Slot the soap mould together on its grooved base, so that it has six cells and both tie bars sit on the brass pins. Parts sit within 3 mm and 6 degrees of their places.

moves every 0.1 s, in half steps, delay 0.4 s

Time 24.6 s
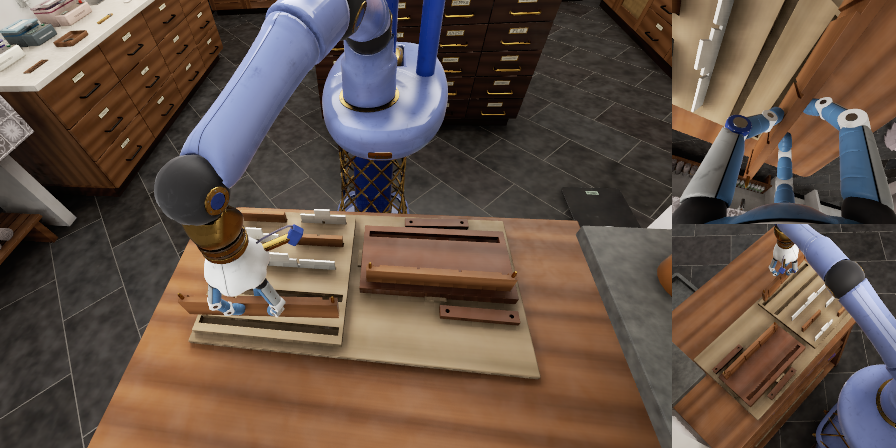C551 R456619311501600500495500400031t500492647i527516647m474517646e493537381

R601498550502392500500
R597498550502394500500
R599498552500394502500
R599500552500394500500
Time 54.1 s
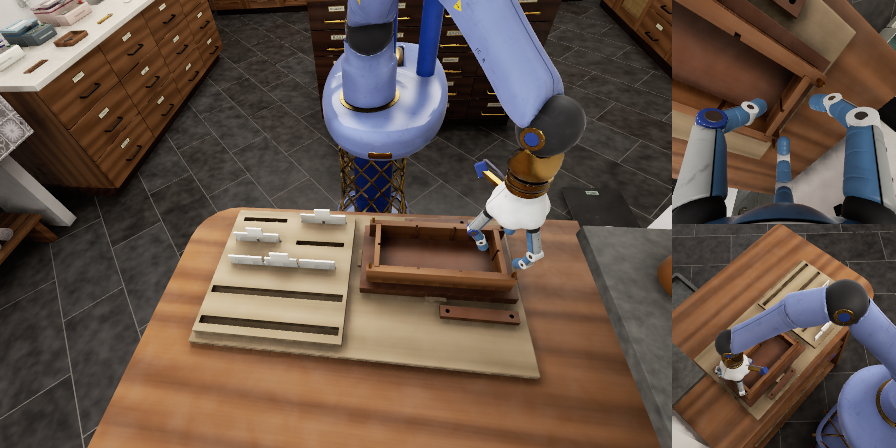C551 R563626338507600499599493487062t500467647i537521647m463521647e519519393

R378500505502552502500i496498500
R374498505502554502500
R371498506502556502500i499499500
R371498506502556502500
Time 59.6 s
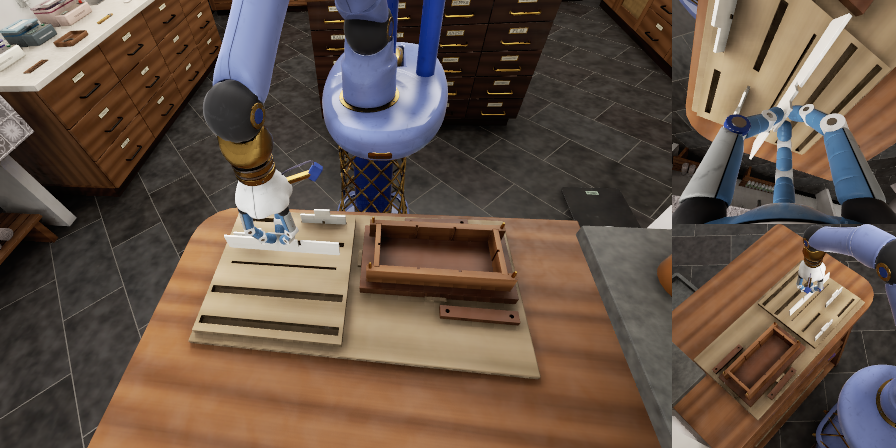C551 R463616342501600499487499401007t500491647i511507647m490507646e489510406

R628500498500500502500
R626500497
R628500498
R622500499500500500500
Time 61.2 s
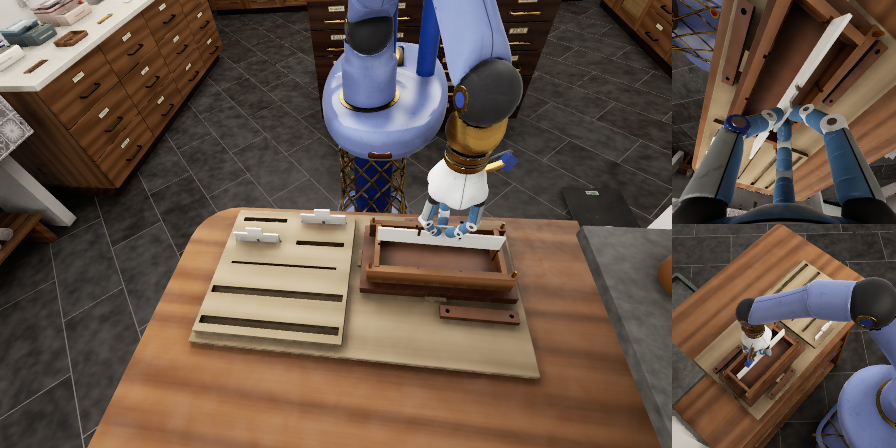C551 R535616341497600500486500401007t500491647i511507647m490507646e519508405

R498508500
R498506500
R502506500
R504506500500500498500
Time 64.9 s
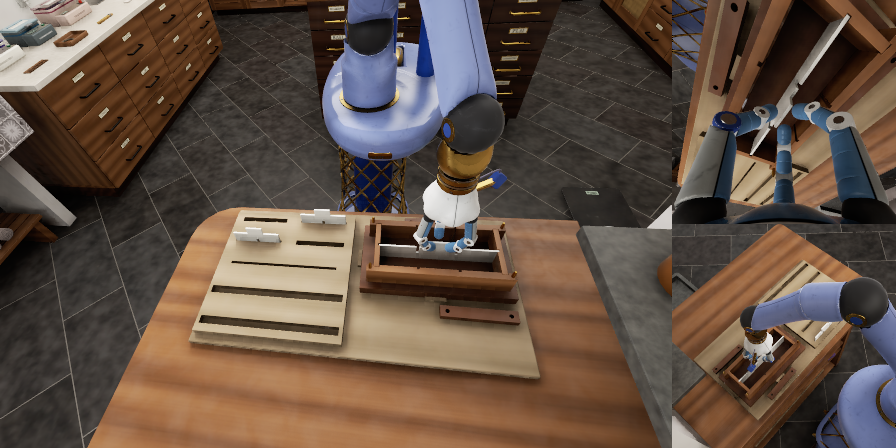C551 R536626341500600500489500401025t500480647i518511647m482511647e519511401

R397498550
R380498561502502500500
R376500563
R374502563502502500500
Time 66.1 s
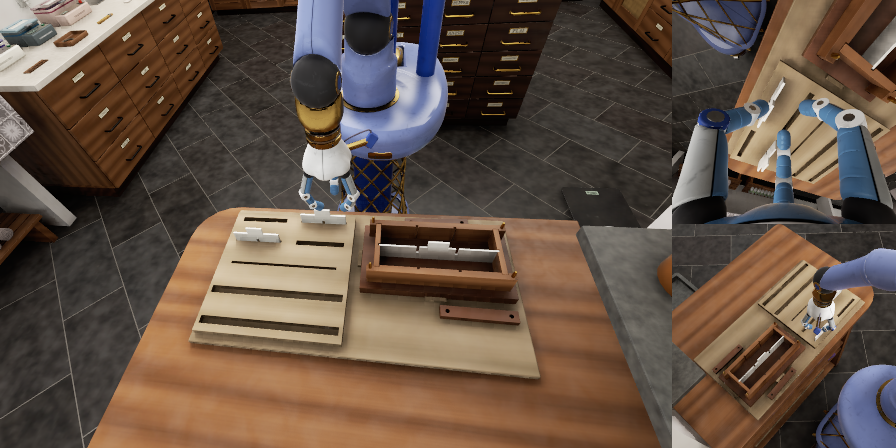C551 R483623367501600500487500401040t500472647i524514647m476514647e498500419

hold
R500504500
R500512500
R500524500
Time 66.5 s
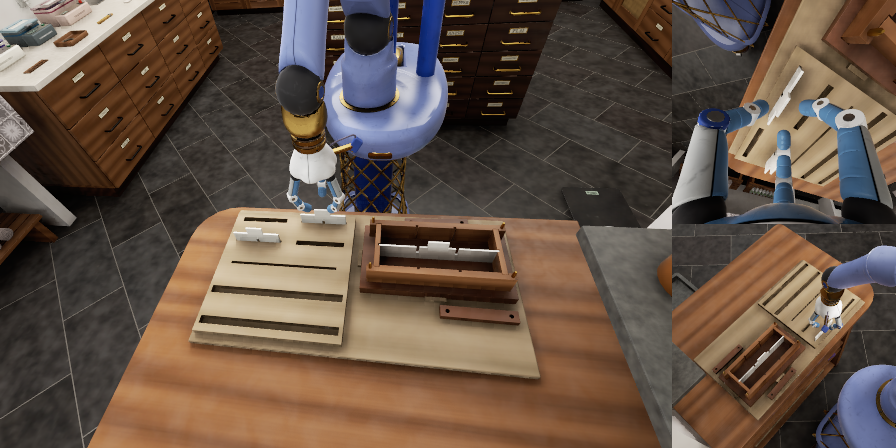C551 R479626369501600500487500401040t500472647i524514647m476514647e496501418

R500532500
R500528500
R500518500
hold
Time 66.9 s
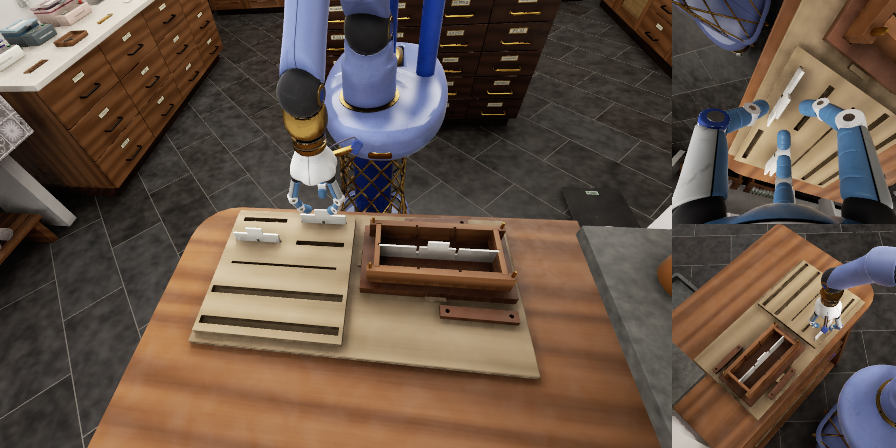C551 R479628369500600500487500401040t500472647i524514647m476514647e496501417

hold
hold
Rt500514501i489493500m511494500
hold
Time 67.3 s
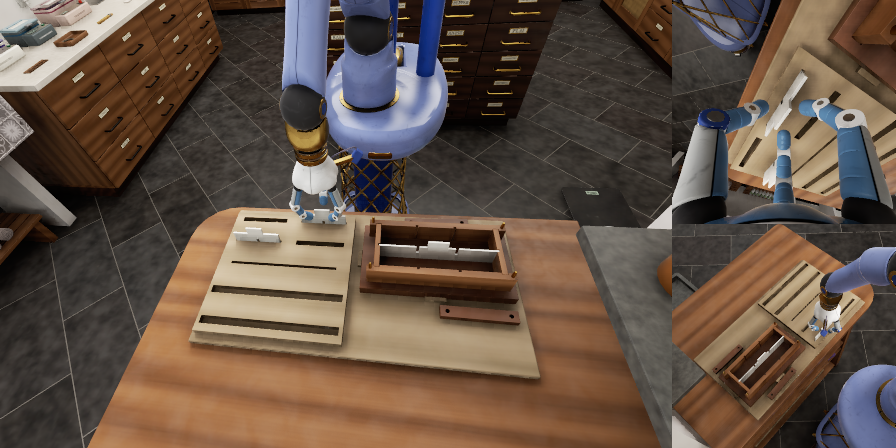C551 R479633369500600500487500401040t500472647i524514647m476514647e494504413

Rt500516500i489494500m511494500
Rt500510499
hold
Rt500504499
Rt500505498i498498499m502498499
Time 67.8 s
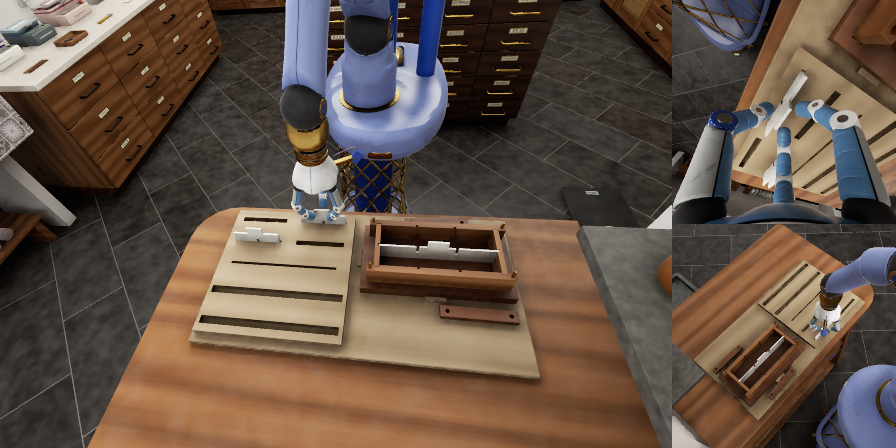C551 R479633369500600500487500401023t500482648i518510647m482510647e494504413

Rt500507497i498497498m503497498
Rt500507497i497495497m504496498
Rt500508497i497494497m504495498
Rt500508496i496493497m505494497
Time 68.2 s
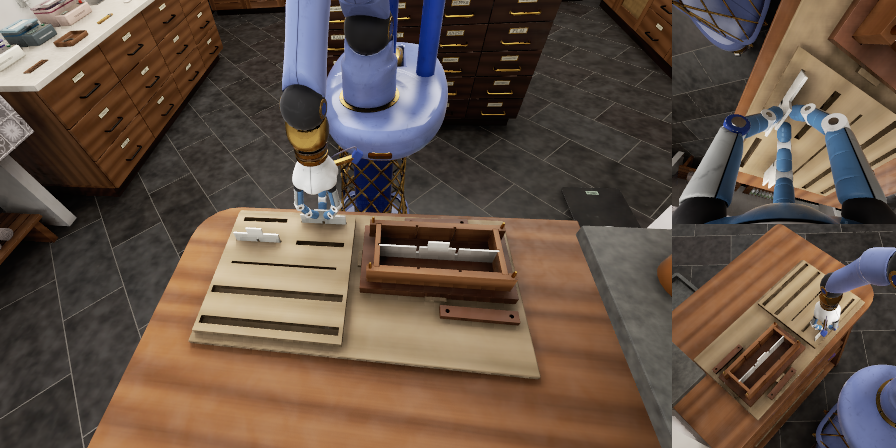C551 R479633369500600500487500401011t500490647i513508647m487508647e494504413

hold
hold
R500494500
R500482500
R500460500
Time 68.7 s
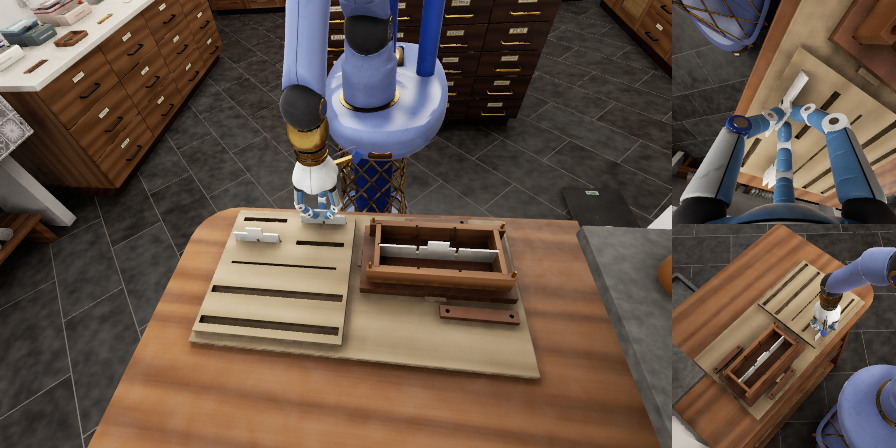C551 R479633369500600500487500401008t500492647i512508646m488508647e494504413

R502438500500502500500
R508424498500506500500
R521420491500514500500
R549436479502534500500
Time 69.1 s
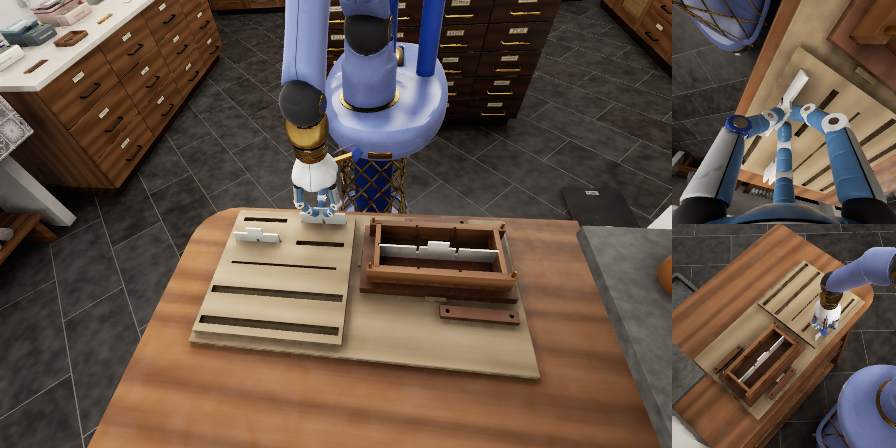C551 R479630369500600500487500401008t500492647i512507646m488507647e495503414

R576458464502554500500
R601480452502570502500
R615492445502578502500
R622500443502582502500
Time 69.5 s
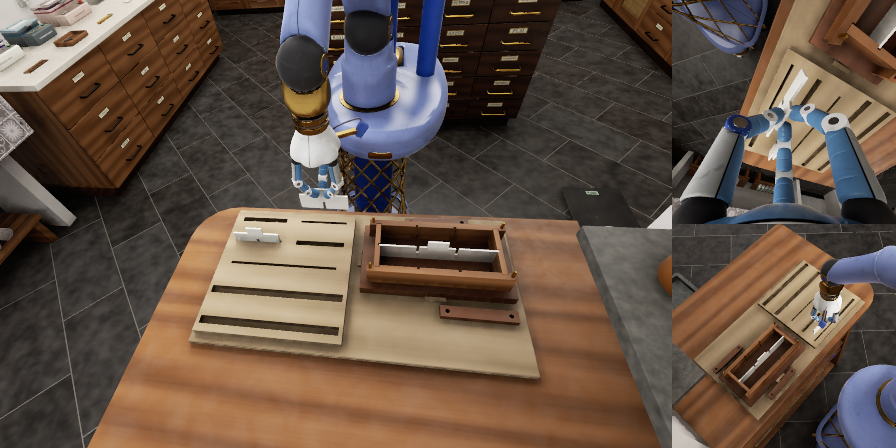C551 R482614368500600499479499402008t500492647i512507646m488508647e499497424

R624500443502586502500
R621500445500586500500
R621500445500584500500
R613500449502580500500e547532455
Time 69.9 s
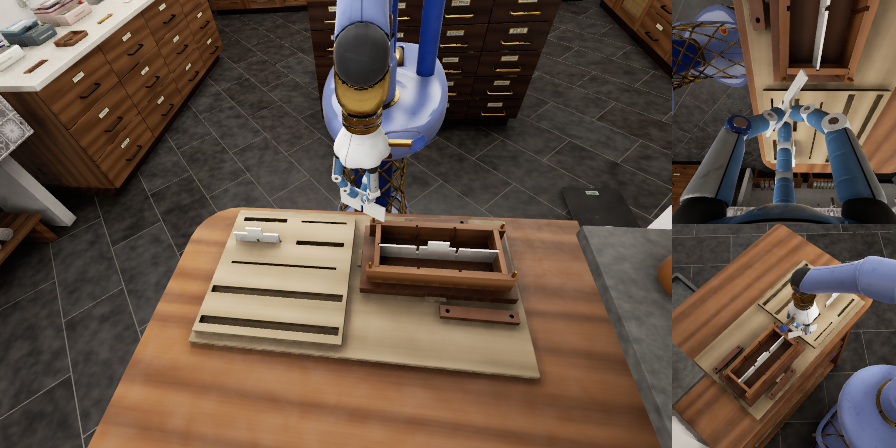C551 R504610358498600502433501426008t500492647i512507646m488508647e507498422

R603504452502572498500
R572514466500552498500
R543522479498532498500
R519524491498514498500
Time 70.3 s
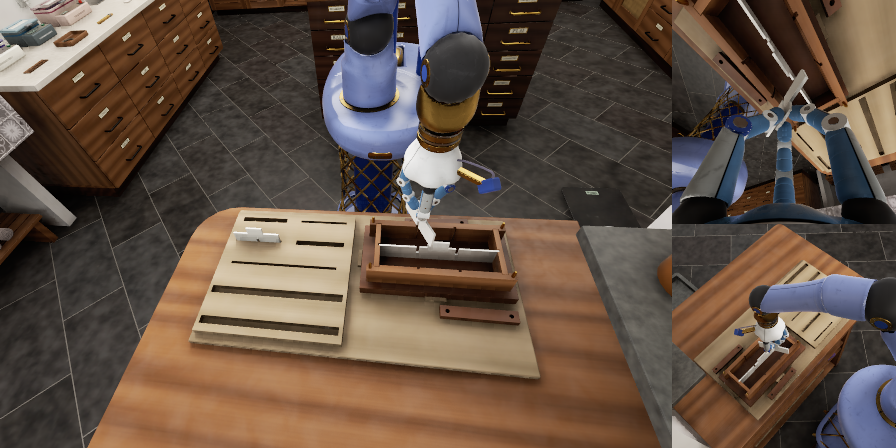C551 R530610346499600505402500479008t500492647i512507646m488508647e519503412

R504520496
hold
R498502500
hold
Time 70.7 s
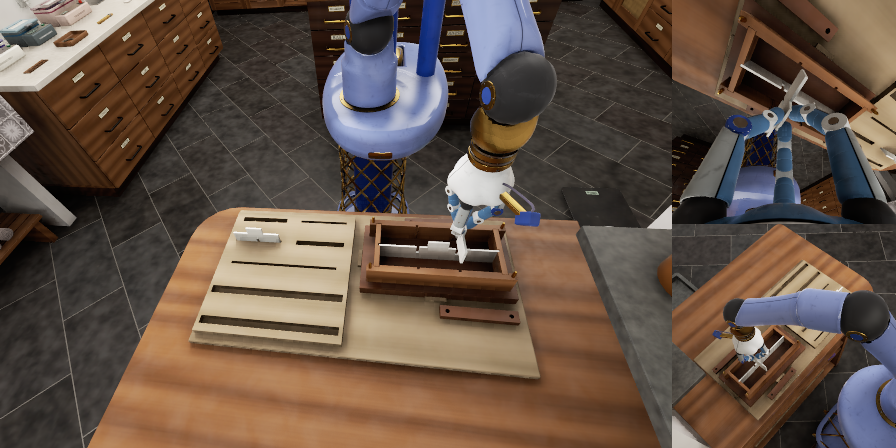C551 R544614340501600506401500512008t500492647i512507646m488508647e527510405

hold
R500506498502504498500
R502510498502506498500
R502512498502504498500
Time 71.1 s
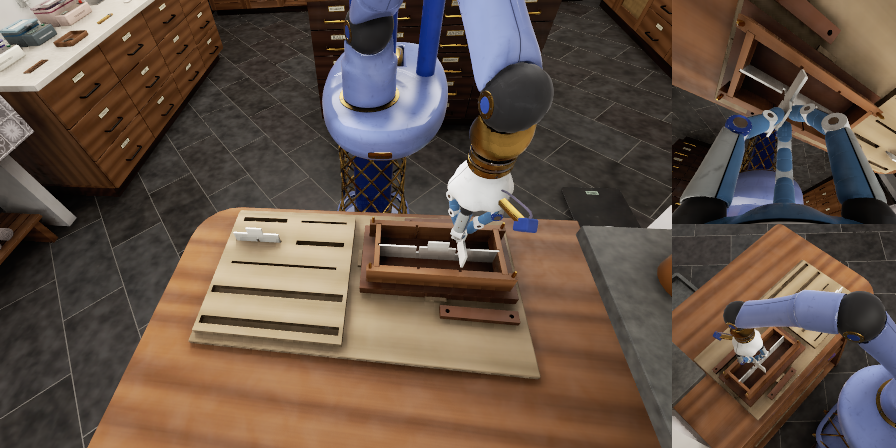C551 R544616340501600506401501513008t500492647i512507646m488508647e527511403

R500510500
R498508500
R500506498502500500500
R500504498
R500504498500500500500
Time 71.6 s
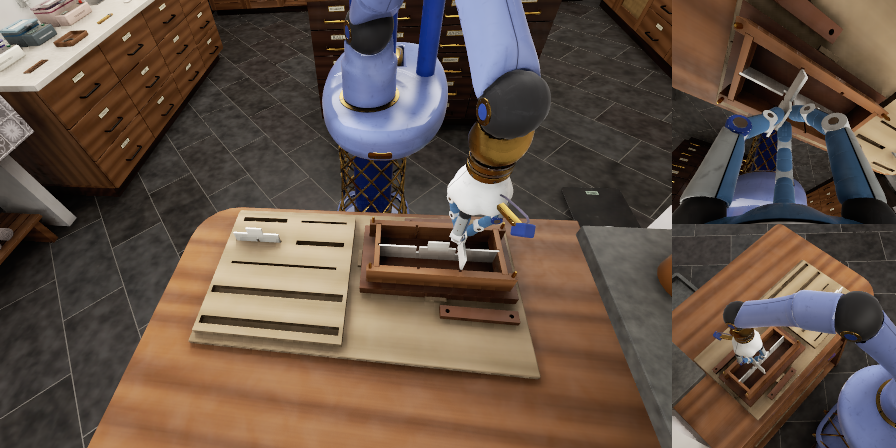C551 R545618339503600507401501516008t500492647i512507646m488508647e527512402

R500506500496500500500
R500506502494500500500
R500506504492500502500
R500506508490500501500
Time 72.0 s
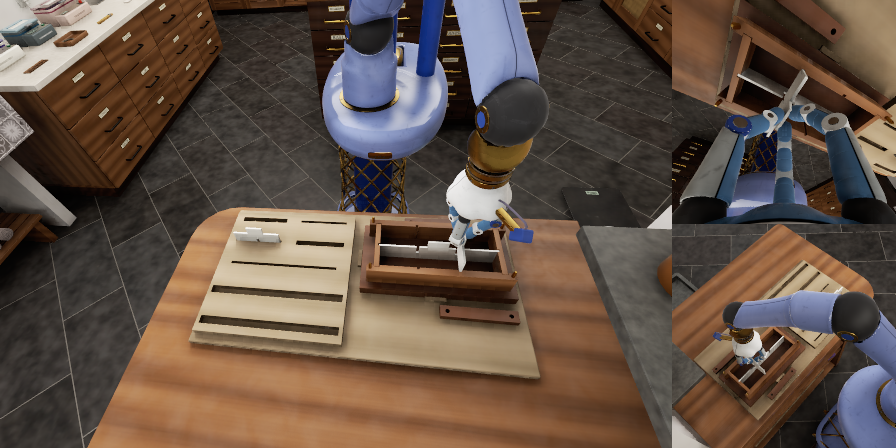C551 R544619339503600509401501516008t500492647i512507646m488508647e528513401

hold
R500500502
hold
hold
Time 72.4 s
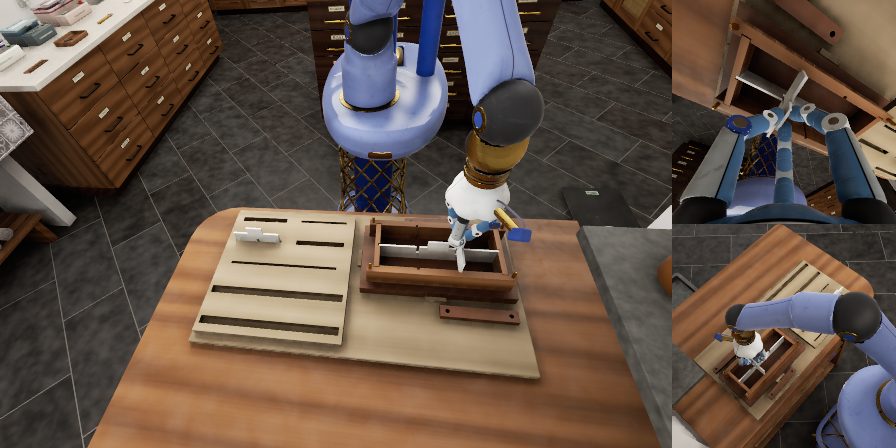C551 R544621339502600505401502516008t500492647i512507646m488508647e528512402

R500508500
R500518500
R500518500
R500514500
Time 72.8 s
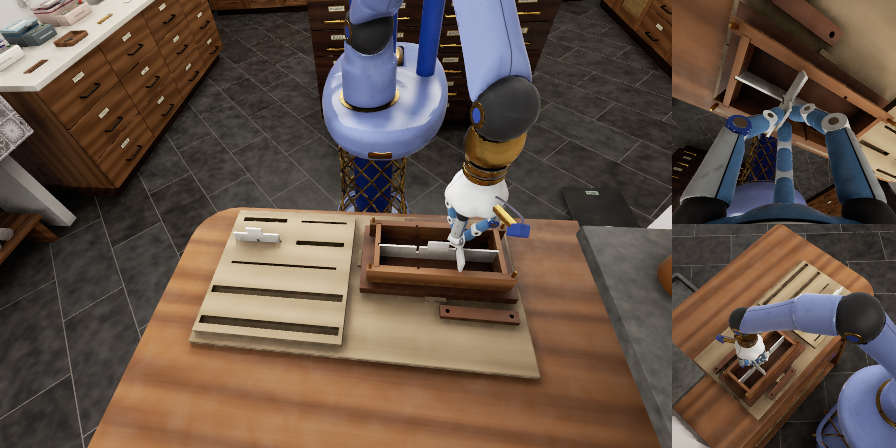C551 R544621340502600502401502516008t500492647i512507646m488508647e528511403

hold
hold
hold
R500504502500500498500
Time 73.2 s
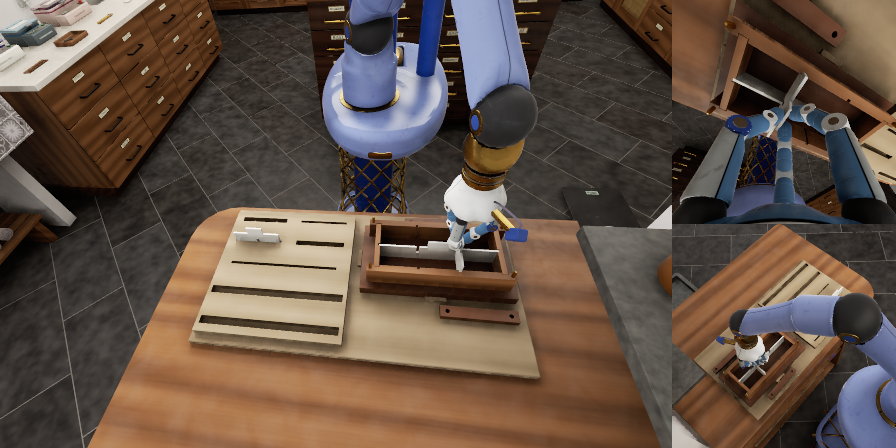C551 R545624340502600502401502516008t500492647i512507646m488508647e528512402

R498510500500500496500
R498514500
R500514500502502498500
R500512502
